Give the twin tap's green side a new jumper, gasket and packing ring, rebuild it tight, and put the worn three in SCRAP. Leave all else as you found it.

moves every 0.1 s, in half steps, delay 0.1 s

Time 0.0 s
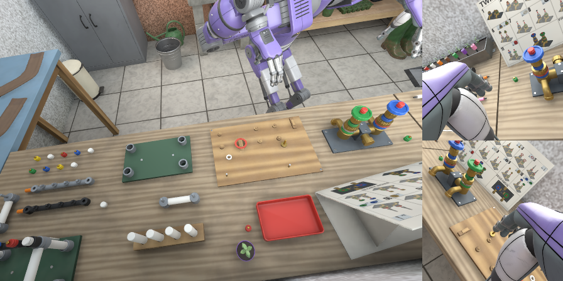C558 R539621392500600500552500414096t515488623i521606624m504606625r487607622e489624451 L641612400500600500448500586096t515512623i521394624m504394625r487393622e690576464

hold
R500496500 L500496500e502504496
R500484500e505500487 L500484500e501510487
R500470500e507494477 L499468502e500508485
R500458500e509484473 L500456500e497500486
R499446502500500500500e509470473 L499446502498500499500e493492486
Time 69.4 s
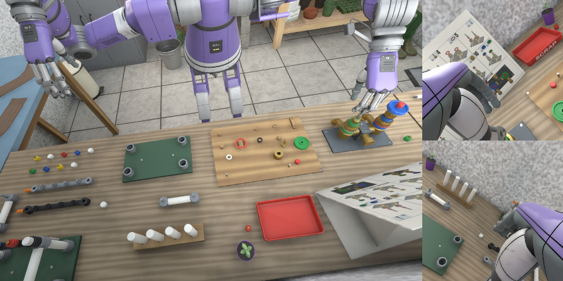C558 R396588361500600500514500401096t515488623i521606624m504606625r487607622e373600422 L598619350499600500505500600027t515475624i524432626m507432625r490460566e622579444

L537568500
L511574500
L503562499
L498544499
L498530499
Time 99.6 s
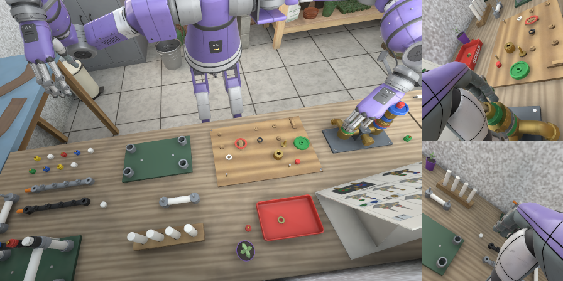C558 R396588361500600500514500401096t515488623i521606624m504606625r487607622e372600423 L606644350500600500585500553046t515484624i524423625m506422625r490460566e621579430

L501498498500618500500
L500502500500610500500e460498397
L498500499501572498500
hold
hold
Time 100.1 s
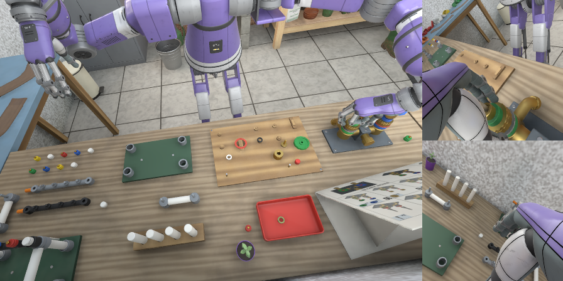C558 R396588361500600500514500401096t515488623i521606624m504606625r487607622e372600423 L606644349499600499594500466046t515484624i524423625m506422625r490460566e614578406

hold
Lt500497500i500503500m500503500
Lt500495500i500505500m500505500
Li500505500m500505500
Lt500496500i500501500m500505500
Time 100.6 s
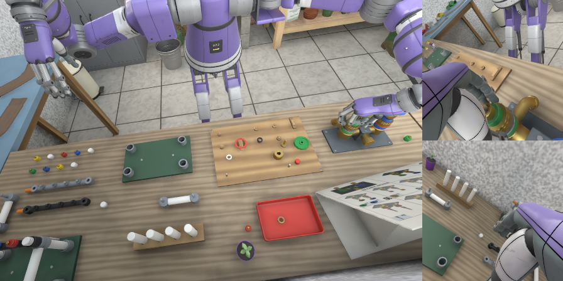C558 R396588361500600500514500401096t515488623i521606624m504606625r487607622e372600423 L606644349500600500593500465041t515481624i524425625m506425626r490460566e613578405

L502500501500498500500t500501500i500501500m500501500
L502500501500488500500t501495499i500504499m500503498
L502500501500452500500t501488498i499507499m500506498r500500497
L502500501500412500500t501488498i499507499m500507498
L501500503500390500500t501487498i499507499m500508498r500500497
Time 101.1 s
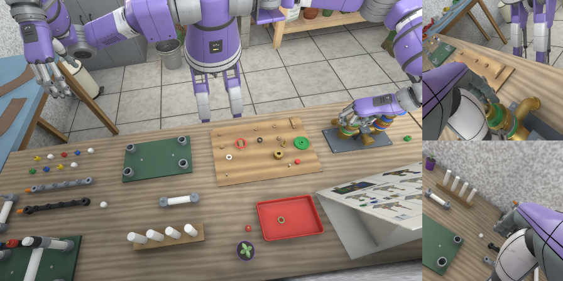C558 R396588361500600500514500401096t515488623i521606624m504606625r487607622e372600423 L606644349501600500597500477037t515479624i524427625m506426625r490460565e615578408

L501500503500382500500t502486497i499508498m500509498r500500497
L502500501499384502500t502485497
L502500501497390501500r500500497
L500500500498396499500i499508499r500499497
L499500502498408499500
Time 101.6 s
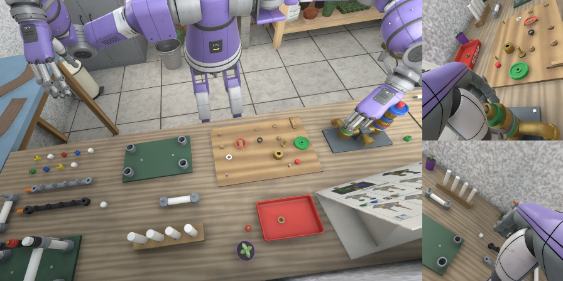C558 R396588361501600500514500401096t515488623i521606624m504606625r487607622e372600423 L606644350500600501573499568036t515478624i524427625m507427625r490459560e622580435

L500500500498412499500
L500500500498414499500r500499498
L500500500499416502500
L500500500499416502500
L500500500500412500500
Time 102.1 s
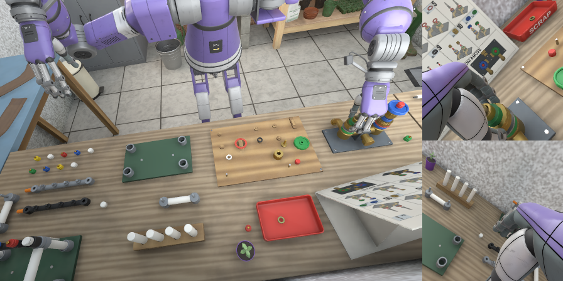C558 R396588361500600500514500401096t515488623i521606624m504606625r487607622e372600423 L605644350500600501505499600035t515478624i524427625m507427625r490458557e622581445

L499500497498408499500
L499498497498398499500e501486434
L501498498500390500500
L502498496500384500500e487472389
L502500496500382500500
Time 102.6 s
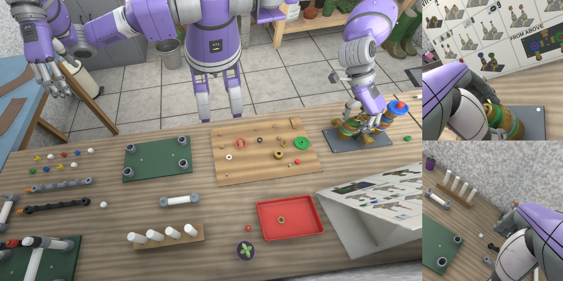C558 R396588361500600500514500401096t515488623i521606624m504606625r487607622e373600423 L605644350499600500429499571036t515478624i524427626m507427626r490458556e622579434

L501498498501382498500
L501498498501382498500e462488392
L501498498502384501500
L501498498502386501500
L501500498502382501500e463500433
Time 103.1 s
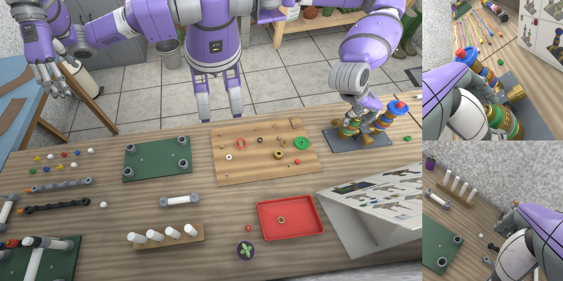C558 R396588361500600500514500401096t515488623i521606624m504606625r487607622e372600423 L605644349500600499403500478036t515479624i524428625m507428625r490458556e614576407

L501498498500390500500e463480442
L501490498500424500500
L501482498500468500500
L500484500
Lt502487497i499506499m499506498r499499499
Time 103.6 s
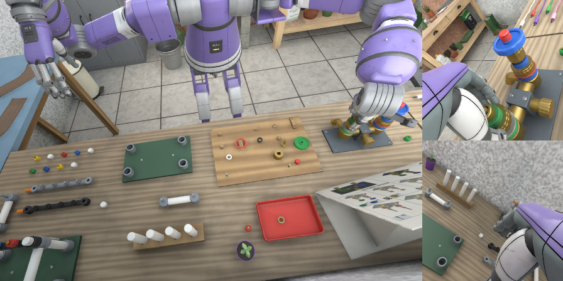C558 R396588361500600500514500401096t515488623i521606624m504606625r487607622e372600423 L605642349501600500444500417036t515479624i524428625m507427625r490458556e608574396

L498498499t502489498i499504499m499505499
Lt502487497i499505499m500506498
L500498500t501486497i499507499m500507498
Lt501484496i499508498
L500490500e498486499
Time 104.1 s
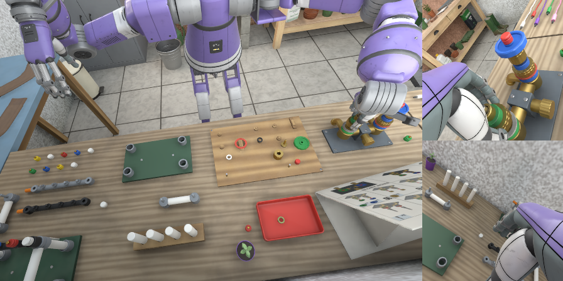C558 R396588361500600500514500401096t515488623i521606624m504606625r487607622e372600423 L605641349500600500444500417036t516478624i524427626m506427626r489457555e608574396

L500474500e497472501
L500456500m500508497e497462503
L500446500
L500442500
L500444500
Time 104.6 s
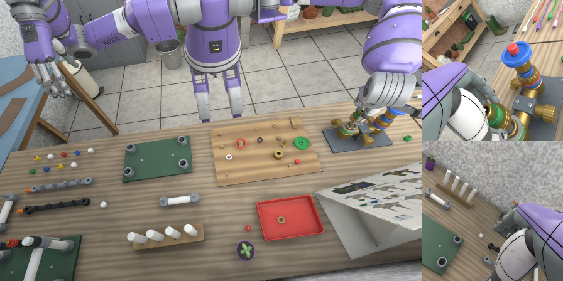C558 R396588361500600500514500401096t515488623i521606624m504606625r487607622e372600423 L605633349500600500444500417035t516478624i524428625m506428625r489457555e607567397

L500442500e498472510
L496436498500504500500t500484496m500507498e493456508
L488446493500526500500e490454504
L472468478500566500500e490464503
L459498468500598500500e498482506
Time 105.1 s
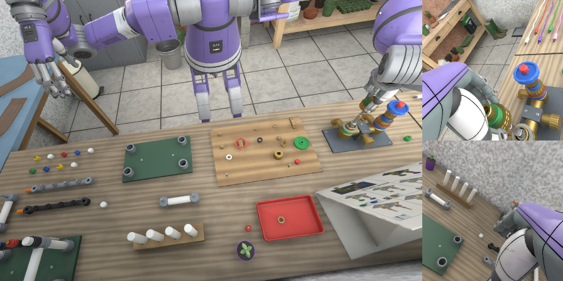C558 R396588361500600500514500401096t515488623i521606624m504606625r487607622e372600423 L605619348500600499439500421035t515478624i524428625m506427625r489457555e606559399

L452518463500610500500e504494510
L452532463500612500500e511502515
L452540463500614500500e516510519
L451540462500616500500e524520527
L450540464500614500500
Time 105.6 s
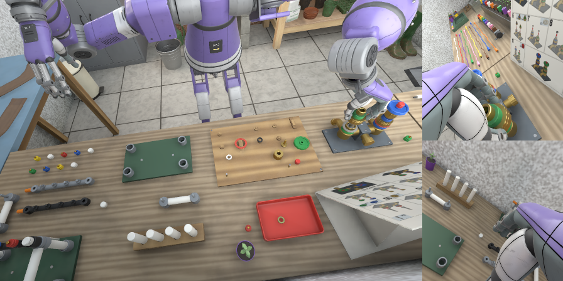C558 R396588361500600500514500401096t515488623i521606624m504606625r487607622e372600423 L593623339500600500400500503035t515478624i524428625m506427625r489457555e607557401

L450538464499614502500e532546537
L452538463499614502500e532548539
L454540464499612502500e525538534
L453544461499614502500e515526521
L460556466499600502500e506524507
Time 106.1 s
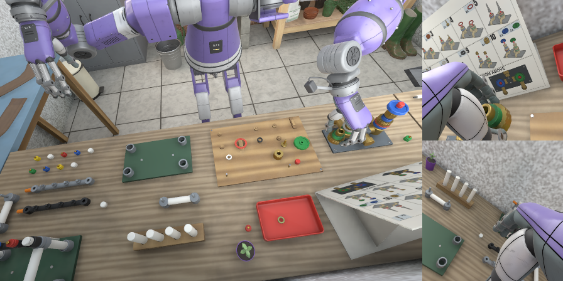C558 R396588361500600500514500401096t515488623i521606624m504606625r487607622e372600423 L580634330500600501450499587035t515478624i524428625m506427625r489457555e614567409

L471570475497572503500t500485497e503534497
L485576485498542504500e500542489
L494576493499518502500e497540486
L501568498e495532485
L500558500e495524487
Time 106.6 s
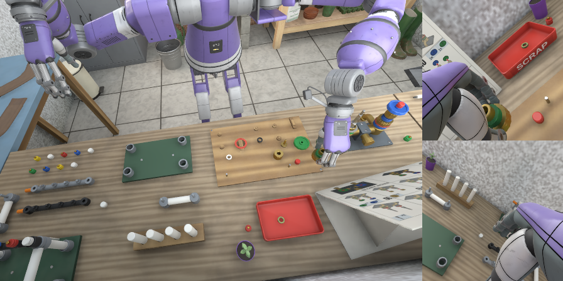C558 R396588361500600500514500401096t515488623i521606624m504606625r487607622e372600423 L574651324500600501504499600036t514478624i524428625m506427625r489457555e614575407

L502550501
L500536500
L499526502500500500500
hold
hold
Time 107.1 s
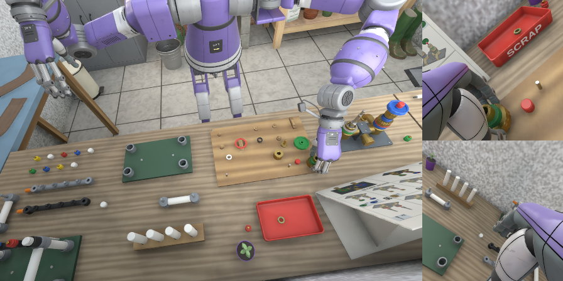C558 R396588361500600500514500401096t515488623i521606624m504606625r487607622e373600423 L573662325500600500504500600036t514478624i524428625m506427625r489457555e613580404

hold
L503500499t501491498i500504499m500504499
Lt500499500i500501500m500501500
L500498500t500501500i500499500m500499500
L499494502t500501500i500498500m500498500
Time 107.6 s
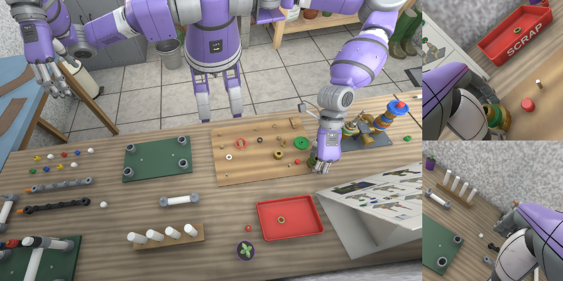C558 R396588361500600500514500401096t515488623i521606624m504606625r487607622e373600423 L574662324500600500504500600038t514480624i524427625m506426626r489457555e613580404

L499478502t500502500i500498500m500498500
L502460501t500502500i500497500m500498500
L507438505t500504500m500497500r500501502
L516424513t501503500i500498500r500501505
L534422527
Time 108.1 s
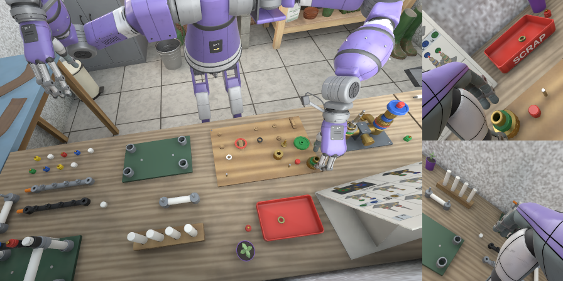C558 R396588361500600500514500401096t515488623i521606624m504606625r487607622e373600423 L575653325500600500504500600045t514483624i524424625m506423626r489457556e614577407

L551426540i500499500r501501505
L565428552499500502500r501501505
L570428557r500501505
L573430558498500499500r500501503
L573432558r500501502
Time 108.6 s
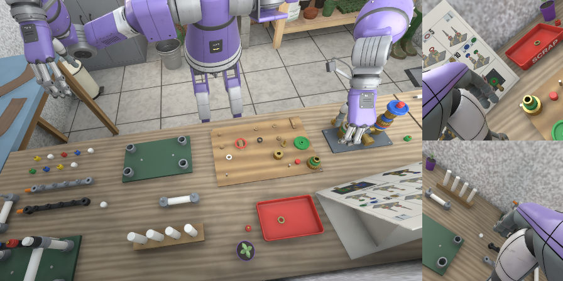C558 R396588361500600500514500401096t515488623i521606624m504606625r487607622e373600423 L589634337499600499504501600047t515484624i524423625m506422626r490459565e621575427

L572438557500500500500
L567452553
L549496538500500500500
L528542520
L511568509
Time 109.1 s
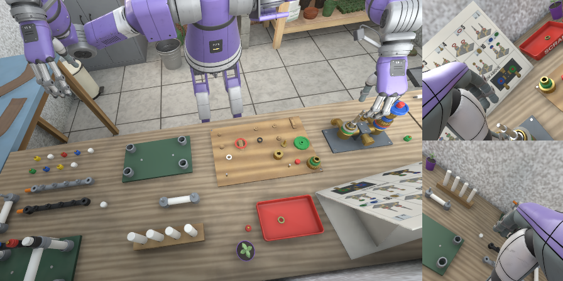C558 R396588361500600500514500401096t515488623i521606624m504606625r487607622e373600423 L604625349500600497504503600047t515484624i524423625m506422626r490460566e622580447

L504568502
L500562500
L498554499
L500542500
L500530500
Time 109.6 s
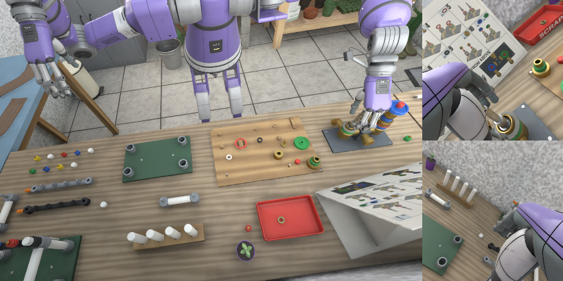C558 R396588361500600500514500401096t515488623i521606624m504606625r487607622e372600423 L605640350500600498504502600047t515484624i524423625m506422626r490460566e621582448

L500516500
hold
L500500500
hold
Lt500497500i500502500m500503500
Lt500495500i500505500m500505500
Lm500505500
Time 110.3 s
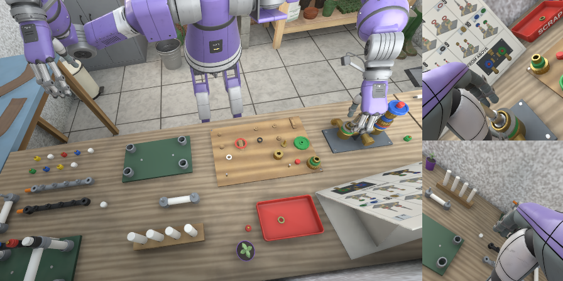C558 R396588361500600500514500401096t515488623i521606624m504606625r487607622e372600423 L605643350500600498504502600044t515483624i524424625m506423626r490460566e622582447

Lt500496500i500504500m500505500
Lt500496500i500504500m500505500
Lt500496500i500504500m500506500
Lt500496500i500504500m501506500
Lt500496500i500504500m501506500
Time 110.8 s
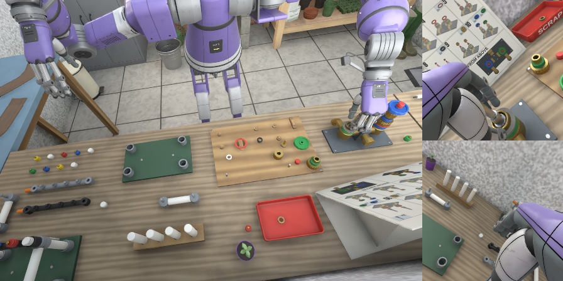C558 R396588361500600500514500401096t515488623i521606624m504606625r487607622e373600423 L605643350500600498504502600030t515476624i524431625m506432626r490460566e622582447

Lt500496500i500504500m500506500
Lt500496500i500504500m500506500
Lt500496500i500504500m500506499
Lt500496500i500504500m500506499
Lt500496500i500504500m500504500
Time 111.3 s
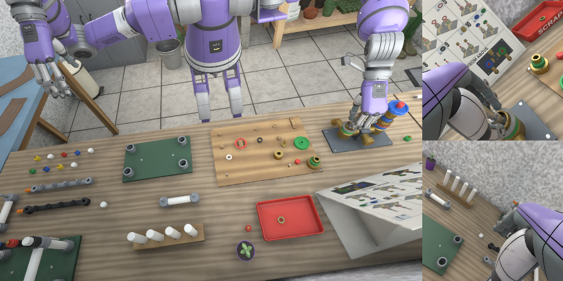C558 R396588361500600500514500401096t515488623i521606624m504606625r487607622e373600423 L605643350500600498504502600016t515471624i524437625m507441625r490460566e622582447

Lt500495500i500505500m499500500
Lt500495500i500505500m500499500
Lt500499500i499500500m500503499
Lt500497499i499500499m500506498r500500498
Lt500496498i499501499r500500497
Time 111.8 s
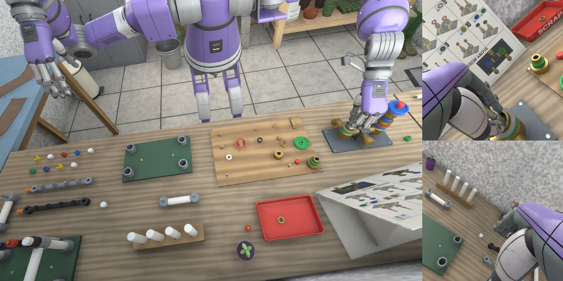C558 R396588361500600500514500401096t515488623i521606624m504606625r487607622e373600423 L605643350500600498504502600010t515467625i524441625m506442626r490460566e622582447

L500498500t500496499i500501500m500504499r500500497
L500484500t500496499r500500497
L500466500m500504498
L498448499r500499498
L493442497t500497499
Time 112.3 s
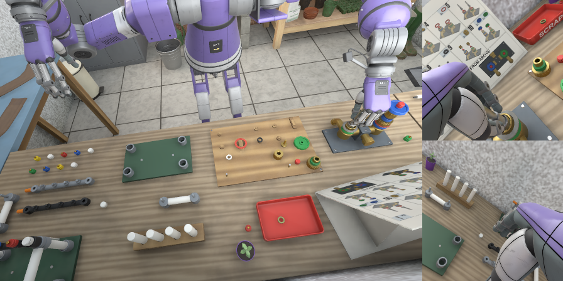C558 R396588361500600500514500401096t515488623i521606624m504606625r487607622e373600423 L605639350500600498504502600010t515467624i523441625m507443626r490460562e621582447

L469444485t500496499r500499499
L443456470t500495498i500501499
L422488457t500494498r500499499
L415522454t500493498i500502499r500499498e499476424
L409538454m499505498r500499497e495472412
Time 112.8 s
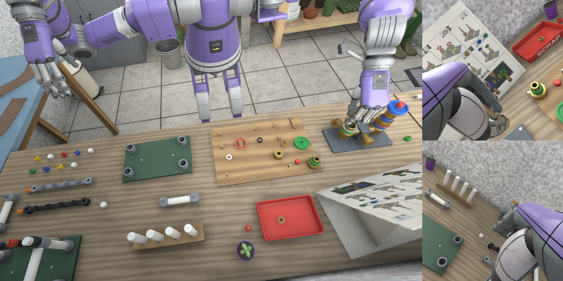C558 R396588361500600500514500401096t515488623i521606624m504606625r487607622e373600423 L593630343500600498504502600009t516467624i524442625m507443625r490458560e622579441

L407540453t500493498
L409540454r500499498
L407540453t499493498
L410540455e467494402
L412540456e459498404
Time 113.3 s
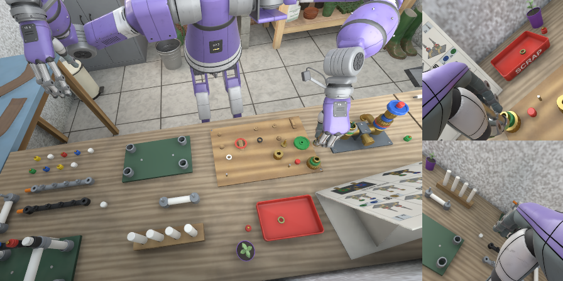C558 R396588361500600500514500401096t515488623i521606624m504606625r487607622e372600423 L570641331500600498504502600009t516466624i524442625m506443625r490457557e618574417

L423534462
L437530468
L461530480
L480530490
L493520497
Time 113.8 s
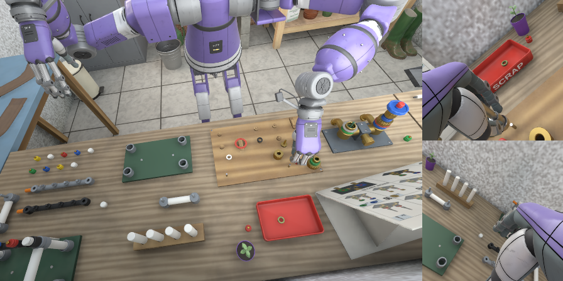C558 R396588361500600500514500401096t515488623i521606624m504606625r487607622e372600423 L555649324500600498504502600009t515466624i524442625m506443626r490457556e609575397

hold
hold
hold
L498508499
L497516497
L497526497
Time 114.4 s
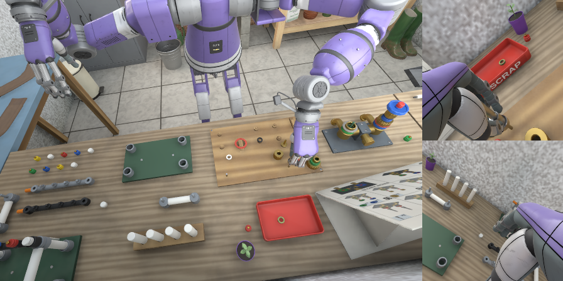C558 R396588361500600500514500401096t515488623i521606624m504606625r487607622e372600423 L553652323500600498504502600009t515466624i524442625m506443626r490457556e608577396

L500528500
L502530501
L500526500e494510493
L500516500e497504497
Le500500500
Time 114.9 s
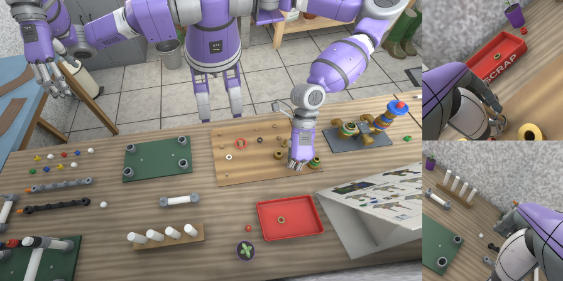C558 R396588361500600500514500401096t515488623i521606624m504606625r487607622e372600423 L553659323500600498504502600009t515466624i524442625m506443626r490457556e607581394

hold
hold
Lt499495498m500504498
Lt500498500i500501500m500501500
Lt500501500i500499500m500499500
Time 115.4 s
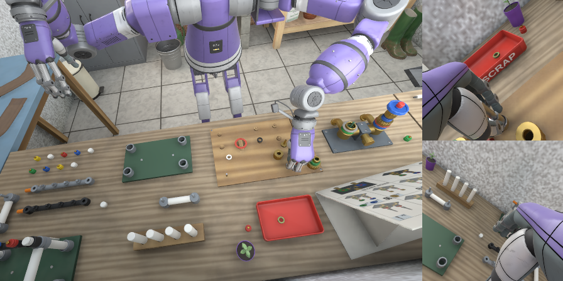C558 R396588361500600500514500401096t515488623i521606624m504606625r487607622e372600423 L553659323500600498504502600009t515466624i524442625m506443626r490457556e607581394

L500496500t500501500i500498500m500499500
L500484500t500502500i500498500m500498500
L500468500t500502500i500497500m500498500
L500452500t500504500i500496500m500494499r500501501
L500444500t500503500i500496500m500493499r500502505e505468509
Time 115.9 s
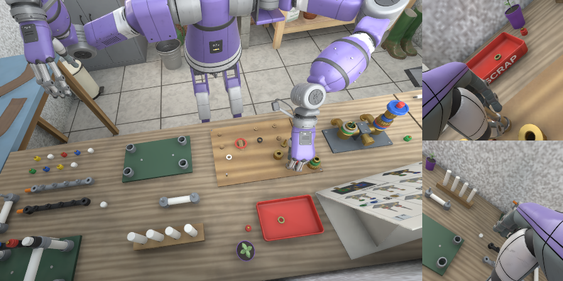C558 R396588361500600500514500401096t515488623i521606624m504606625r487607622e372600423 L553656323500600498504502600014t515469624i524439625m506440626r490457556e607580395

L500448500r500503506e503470508
L500462500i500498500m500498500r500502506e502478505
L498478499r500501504
Lr500500503
hold
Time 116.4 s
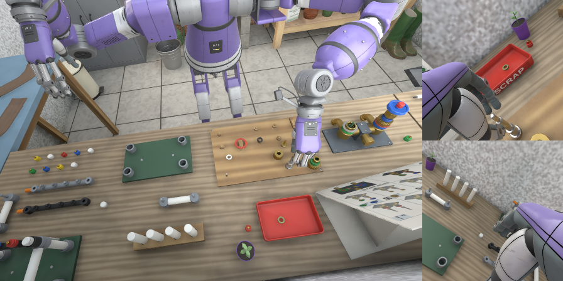C558 R396588361500600500514500401096t515488623i521606624m504606625r487607622e372600423 L553646323500600498504502600022t515472624i524435625m506434625r490460564e608574397

hold
Li500499501
Lt500505501i500494502m500504498
Lt500516503i498481503m499516486
Lt500530501i497469500m499520469
Lt500533498i494469497m500517461
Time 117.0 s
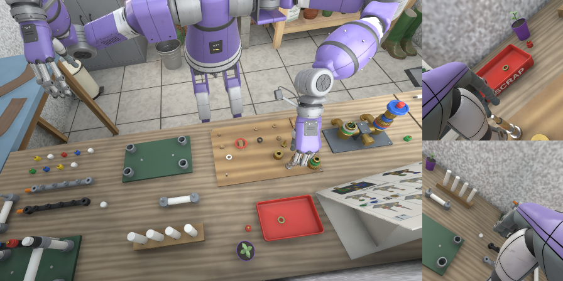C558 R396588361500600500514500401096t515488623i521606624m504606625r487607622e372600423 L553645323500600498504502600034t515483626i523420628m505446615r490460565e608574397

Lt500524496i494480496m501507470
Li495492497m501501482
Li497498499
Lm500499496
hold
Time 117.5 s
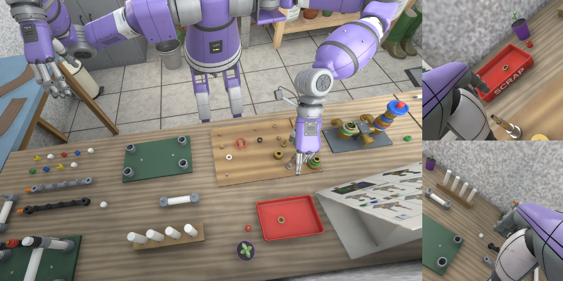C558 R396588361500600500514500401096t515488623i521606624m504606625r487607622e372600423 L553645323500600498504502600071t515512623i515394624m506457575r490460565e608574396

hold
L505492504t500491501i500503501
L510482506t500485502i500509502
L516478509t500485499i500511501
L520480510t500488493i500512499
L529488514t501488485i500511492
